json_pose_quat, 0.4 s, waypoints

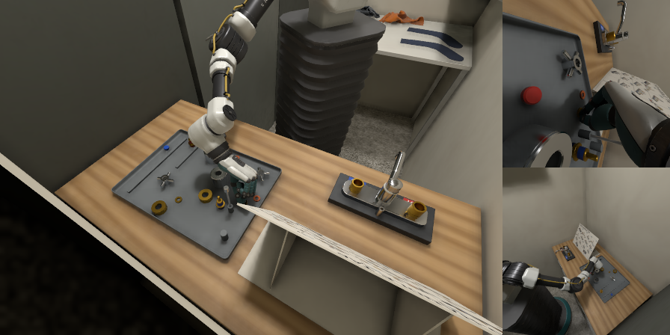R 455 -555 20, 48 -26 -84, 47 88 0, 0, tips 13 38 125, 18 47 124, 6 44 68, -10 41 61, -21 40 55. Base. Camera 808 -639 589, -61 20 -76, 36 93 -4
{"arm": {"position": [0.455, -0.555, 0.020], "rotation": [0.274, 0.234, 0.930, -0.071], "gripper": 0.000, "thumb": [0.013, 0.038, 0.125], "index": [0.018, 0.047, 0.124], "middle": [0.006, 0.044, 0.068], "ring": [-0.010, 0.041, 0.061], "little": [-0.021, 0.040, 0.055]}, "base": [0.000, 0.000, 0.000]}

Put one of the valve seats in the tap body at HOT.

{"arm": {"position": [0.433, -0.547, 0.019], "rotation": [0.273, 0.234, 0.930, -0.070], "thumb": [0.016, 0.050, 0.122], "index": [0.018, 0.040, 0.122], "middle": [0.006, 0.043, 0.069], "little": [-0.021, 0.041, 0.055]}}
